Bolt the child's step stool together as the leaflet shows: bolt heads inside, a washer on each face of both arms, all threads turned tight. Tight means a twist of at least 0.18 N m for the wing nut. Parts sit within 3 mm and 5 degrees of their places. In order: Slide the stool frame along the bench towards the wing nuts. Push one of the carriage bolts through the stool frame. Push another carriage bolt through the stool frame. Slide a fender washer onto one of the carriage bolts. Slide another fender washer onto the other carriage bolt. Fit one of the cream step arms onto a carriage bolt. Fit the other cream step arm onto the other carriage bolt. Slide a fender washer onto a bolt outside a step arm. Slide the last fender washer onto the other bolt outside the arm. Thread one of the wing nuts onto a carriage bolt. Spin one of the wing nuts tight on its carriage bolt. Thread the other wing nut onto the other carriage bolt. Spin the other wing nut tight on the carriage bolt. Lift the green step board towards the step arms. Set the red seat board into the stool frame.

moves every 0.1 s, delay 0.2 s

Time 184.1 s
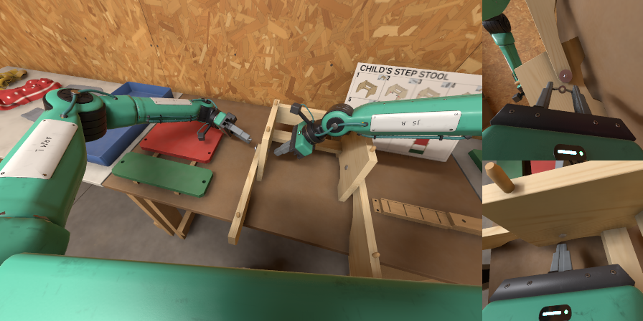C551 R534620351441579518528499596000e638540296 L511615363582518446515585551039e410566330

R495499501
R498499499
hold
hold
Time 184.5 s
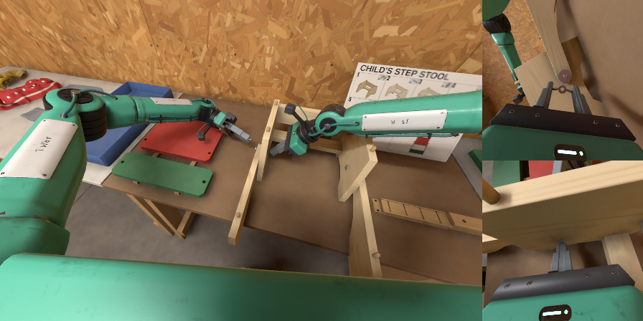C551 R532621353441579518528499596000e636540298 L511615363582518446515585551039e410566330

hold
hold
hold
hold
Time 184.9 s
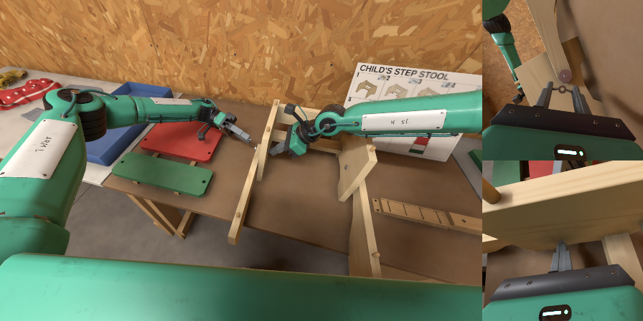C551 R532621352441579518528499596000e636540298 L511615363582518446515585551039e410566330

hold
hold
hold
hold
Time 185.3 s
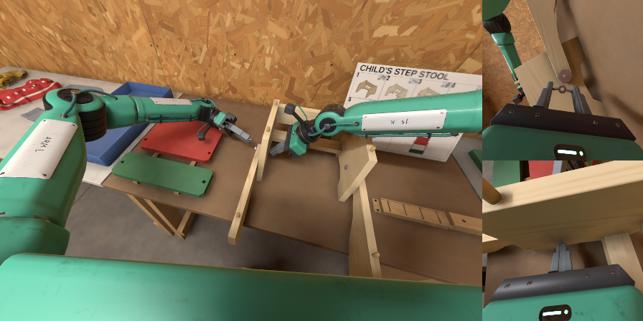C551 R532621352441579518528499596000e636540298 L511615363582518446515585551039e410566330

hold
hold
hold
hold
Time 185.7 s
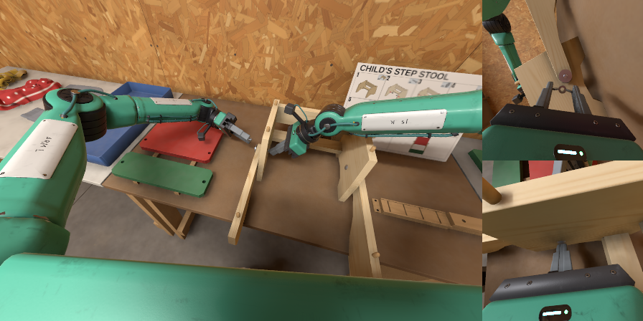C551 R532621352441579518528499596000e636540298 L511615363582518446515585551039e410566330

hold
hold
hold
hold
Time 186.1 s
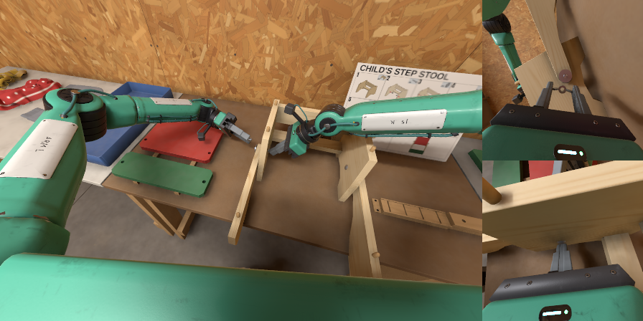C551 R532621352441579518528499596000e636540298 L511615363582518446515585551039e410566330

hold
L499503494
L498507488
L497510485
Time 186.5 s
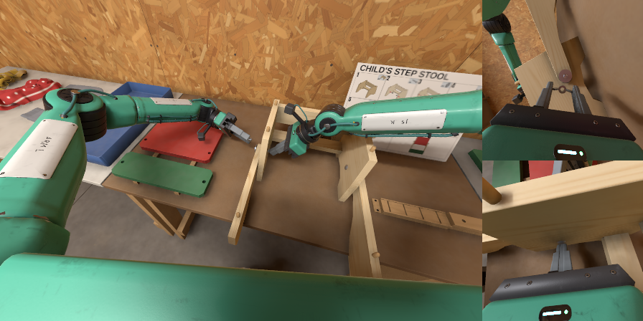C551 R532621352441579518528499596000e636540298 L511615363582518446515585551039e410566330

L498509486
L499506491
hold
hold
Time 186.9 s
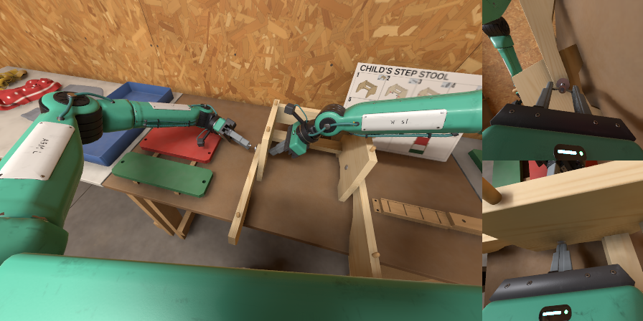C551 R532621353441579518528499596000e636540298 L510620357582518446515585551039e407567329

hold
L499499499
hold
hold
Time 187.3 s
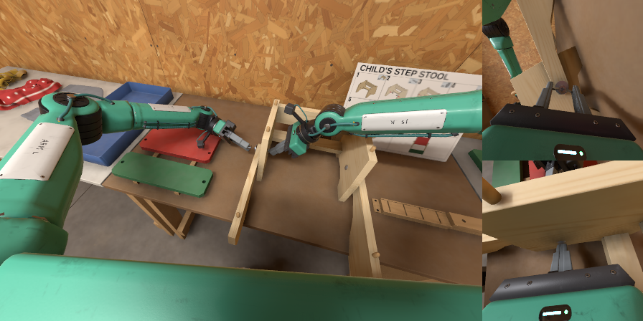C551 R532621353441579518528499596000e636540298 L510620357582518446515585551039e407567329

hold
hold
hold
hold
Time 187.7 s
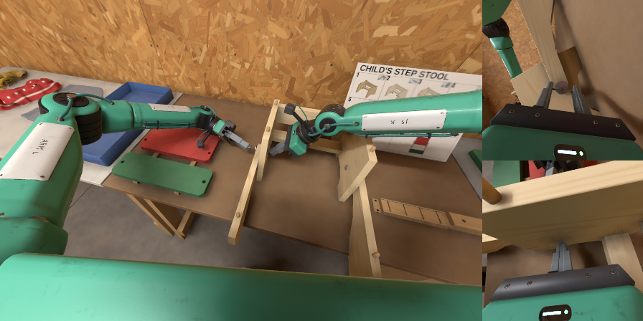C551 R532621352441579518528499596000e636540298 L510620357582518446515585551039e407567328

hold
hold
hold
hold
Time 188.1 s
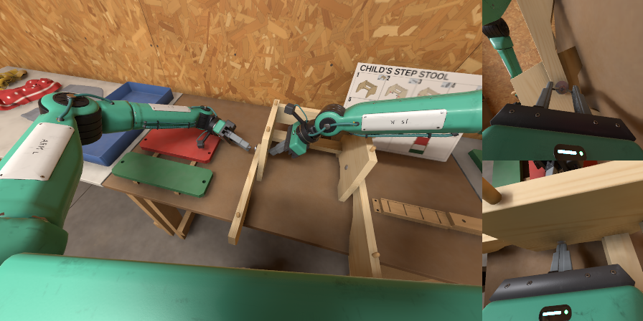C551 R532621353441579518528499596000e636540298 L510620357582518446515585551039e407567329

hold
hold
hold
hold
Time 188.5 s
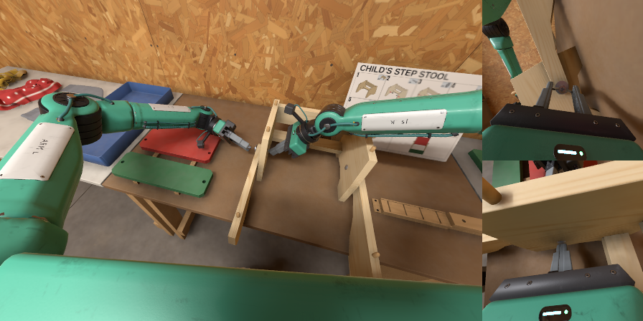C551 R532621353441579518528499596000e636540298 L510620357582518446515585551039e407567328

hold
hold
hold
hold
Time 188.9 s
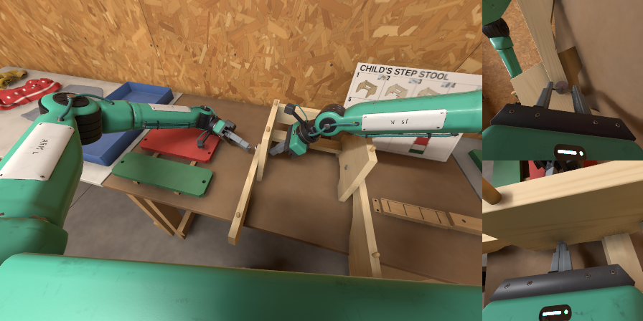C551 R532621353441579518528499596000e636540298 L510620357582518446515585551039e407567328

hold
hold
L501499498
L503499498
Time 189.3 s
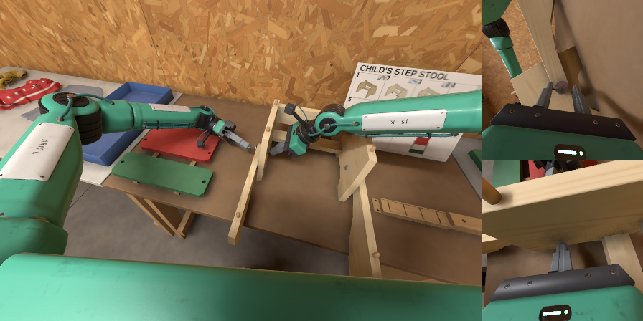C551 R532621353441579518528499596000e636540298 L510620357582518446515585551039e407567329

L504499498
L504499498
L505499497
L505499497
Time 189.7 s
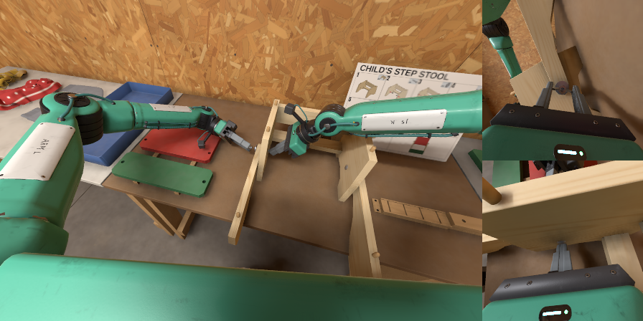C551 R532621353441579518528499596000e636540298 L511620357582518446515585551039e408567329

L505499498
L504499498
hold
L500499498
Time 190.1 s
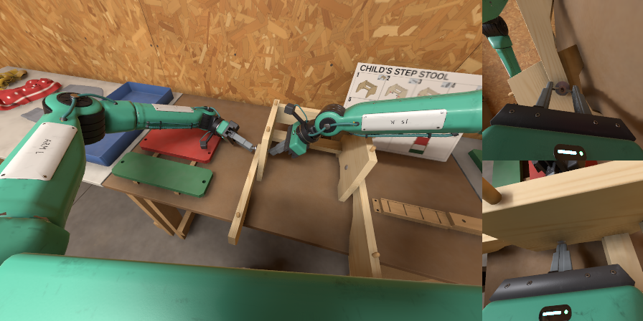C551 R532621353441579518528499596000e636540298 L514620357582518446515585551039e409568329

hold
hold
hold
hold
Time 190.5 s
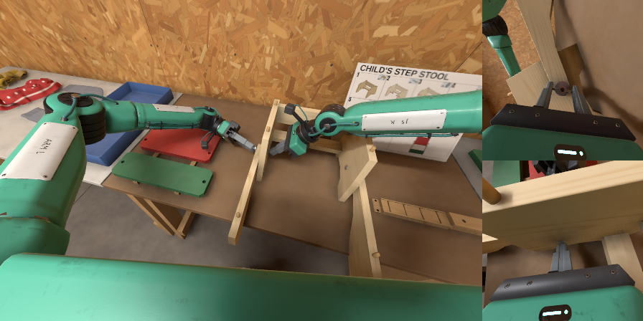C551 R532621352441579518528499596000e636540298 L514620356582518446515585551039e409567329

hold
hold
L502499498
L503499498
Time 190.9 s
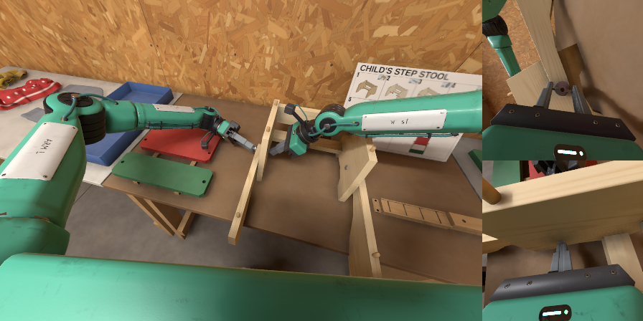C551 R532621352441579518528499596000e636540298 L514620356582518446515585551039e409567329

hold
hold
hold
hold
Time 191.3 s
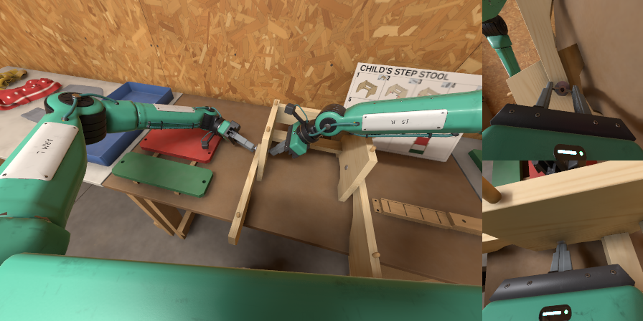C551 R532621352441579518528499596000e636540298 L514620356582518446515585551039e409568329

hold
R498499499500500500500
hold
hold
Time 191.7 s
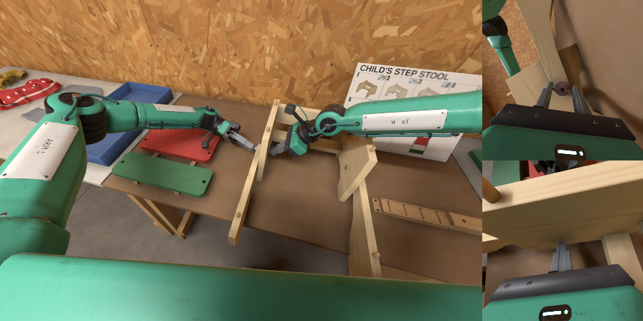C551 R532621352442579518528499596000e636539298 L514620356582518446515585551039e409568329

hold
hold
hold
hold
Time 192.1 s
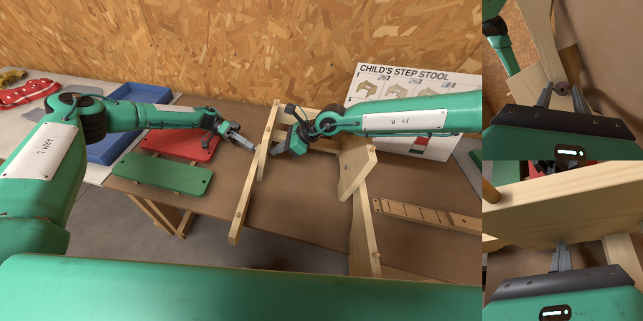C551 R532621352442579518528500596000e636539298 L514620356582518446515585551039e409568329

hold
hold
hold
L501499498502500499500
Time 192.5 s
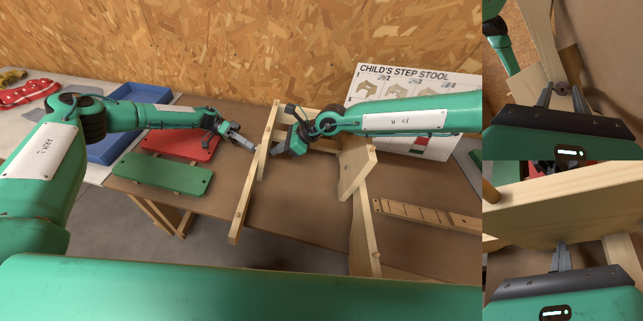C551 R532621352442579518528500596000e636539298 L514620356582518446515585551039e409568329

L501499498512500496500
L501500499523500493500
L501500499529500491500
L501500499531500490500
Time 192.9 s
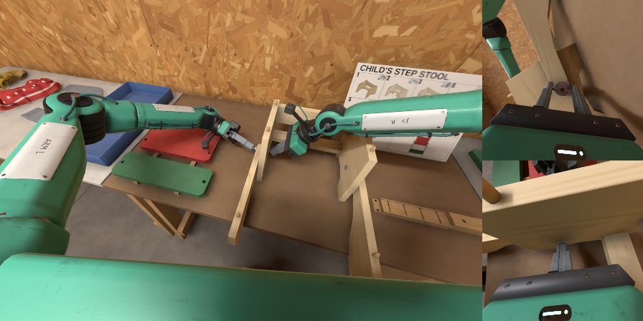C551 R532621352442579518528500596000e636539298 L514620356583521448518578560039e407567328

L501500499531500490500
L501500499531500491500
L501500500531500491500e487502494
L501500500531501489500
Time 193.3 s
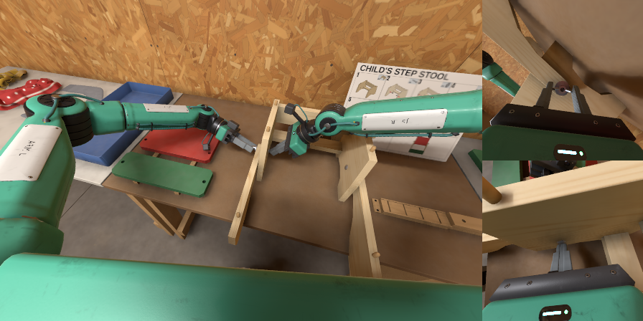C551 R532621352442579518528500596000e636539298 L514620357586532460525543587039e399566325

L501501500530501488500
L501501500530501487500
L501501500529501486500
L501501500529501486500
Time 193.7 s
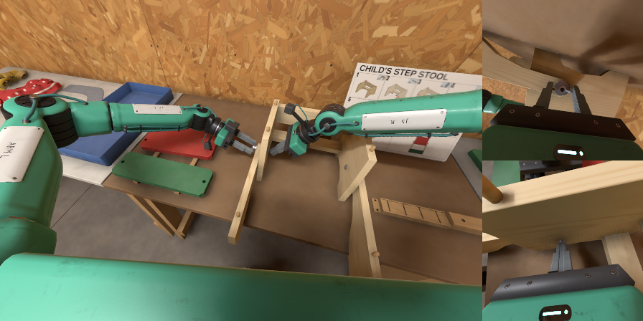C551 R532621353442579518528499596000e636540299 L515620358589539477528492596039e393566323

L501501500529501485500
R498499500 L501500499529502485500
L501500499529502485500
L501500499526502485500
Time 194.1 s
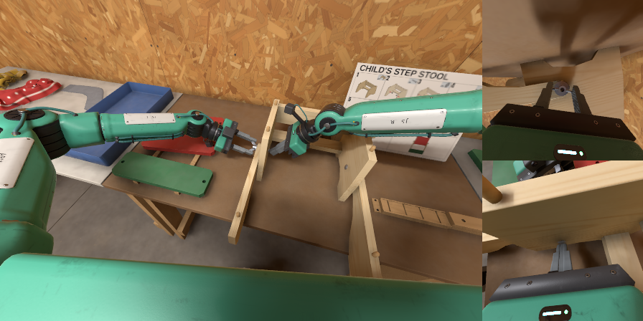C551 R532621353442579518528500596000e636540299 L515620358593537491527453584039e387574318

L501500498515501488500
L501501498504501492500
L499501499499501494500
L497502500
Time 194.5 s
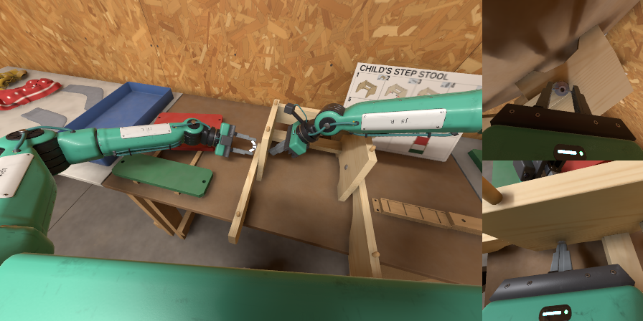C551 R532621353442579518528499596000e636540299 L515619359596529500522426564039e384582314

L496502500
hold
hold
hold
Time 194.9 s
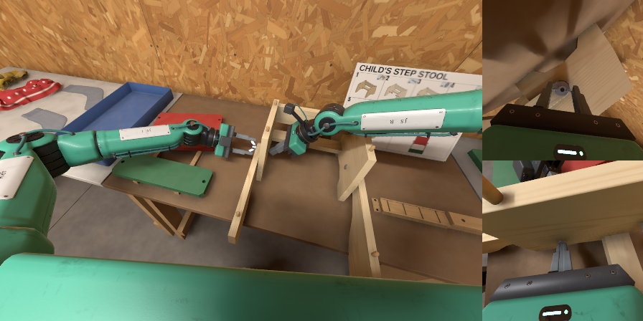C551 R531621353441579518528499596000e636540299 L514619359596529500522426563039e383583314

hold
hold
hold
L497502500
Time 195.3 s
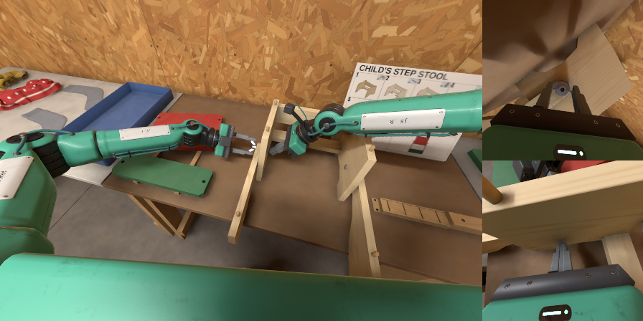C551 R531621353441579518528499596000e636540299 L514619359596529500522426563039e383583314

L498502500
L500502499497501495516
hold
hold
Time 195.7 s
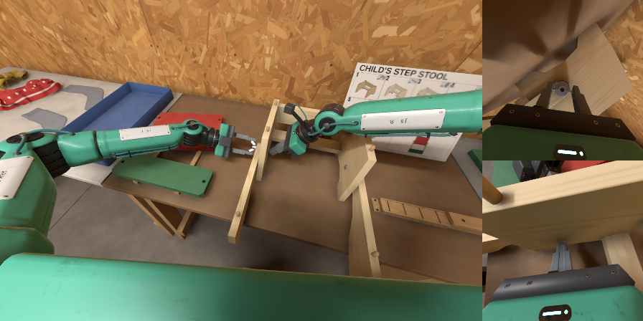C551 R532621353441579518528499596000e636540299 L514619359596529500522426563040e384583314

hold
hold
hold
hold
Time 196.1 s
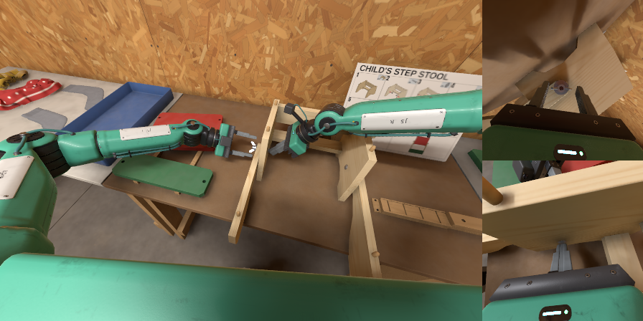C551 R532621353442579518528499596000e636540299 L514619359596529500522426564055e384583314

hold
R511488496500497498510 L488502503
R521474493500492496512 L477499506499502496488
R520459492500483493500 L471486509506505502500
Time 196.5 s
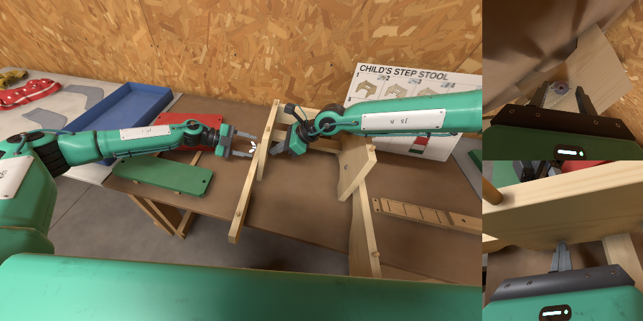C551 R532621353442579517528499596001e637539297 L514619358596529500522426564055e383583313

R510451493500474490508 L474469509514508509488
R503447496502469489500 L479458509520511514500
R498450498504468488508e479477514 L485459507523513515488
R495457501507469488500e474475516 L490464507524515513500
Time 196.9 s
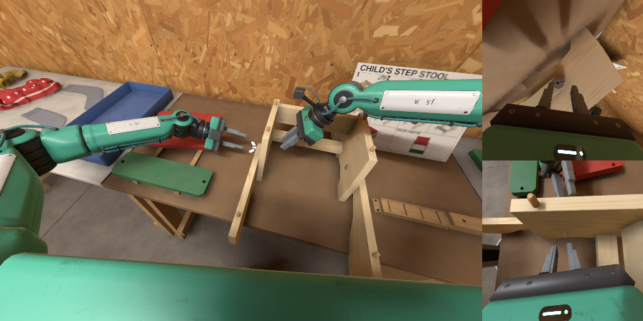C551 R539603350448586503500497600020e639535294 L504611362593538497534421551032e378570312

R492465502509470488508 L493473506524517509489
R490474504511471487500 L498493503520518501500
R489480506512472487508 L503514501515519493493
R487487508513472487500 L508534499510518488500
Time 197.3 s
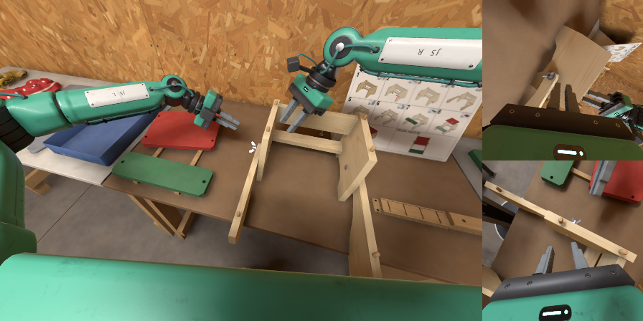C551 R537586351465594493456491589036e628525300 L500598365584554493555417512007e380561314

R487492509513473486500 L512544498508516485500
R487497509513473486500 L517548495511514486500
R487501509513473486500 L519545495514512489500e523542504
R488509510513474485500 L514527496511507494500
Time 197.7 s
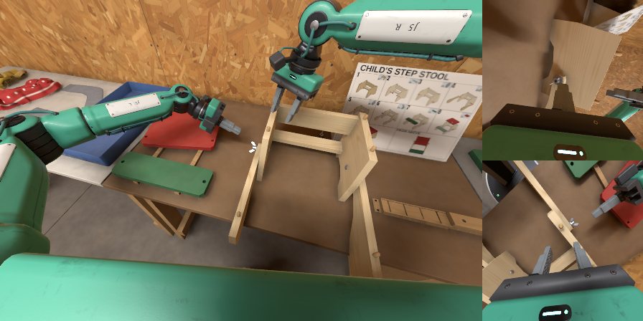C551 R531581355489599502419490558044e616518305 L505616365589540478537409483000e387582315

R488515510513476485503 L506510498505503498500
R492512506508484491500 L500500499
R497504502e492498503 L499499499500500500500
R502500500501500500500e498498500
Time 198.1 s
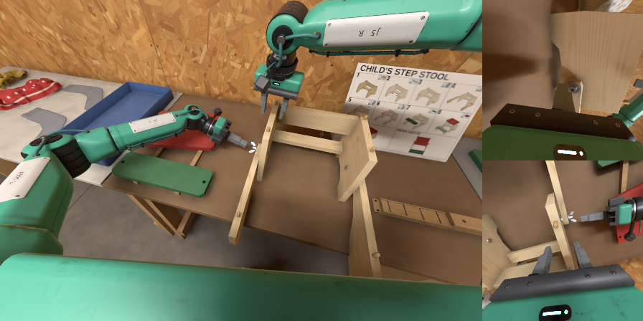C551 R526586359504599517404499529047e606516310 L508623364589538475531409472000e391588316

R502499499
hold
R500499499500500500500
hold
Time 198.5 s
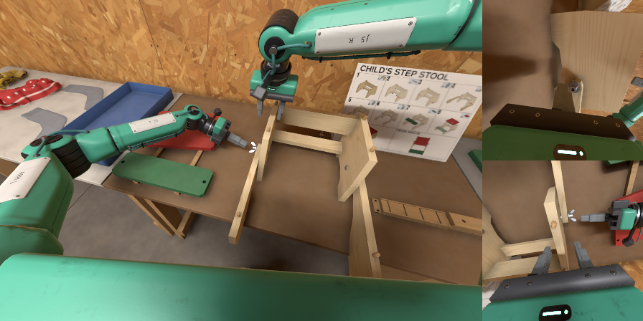C551 R526587360505598518404500527047e605515309 L508623364589538475530409472000e391588316

hold
hold
hold
R501499498
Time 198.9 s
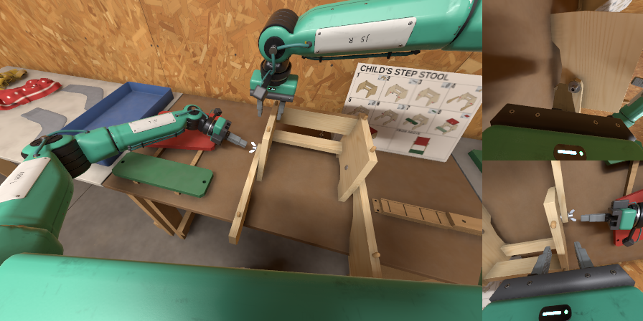C551 R526587360505598518404500527047e605515309 L508623364589538475531409472000e391588316

R502499498
hold
hold
hold
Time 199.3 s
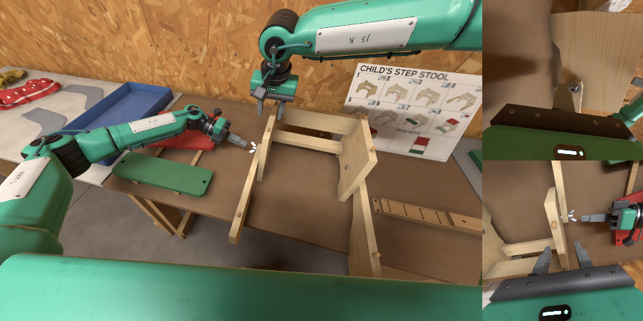C551 R527586359505598518404500527047e606515309 L508623364589538475531409472000e391588316

hold
hold
hold
hold
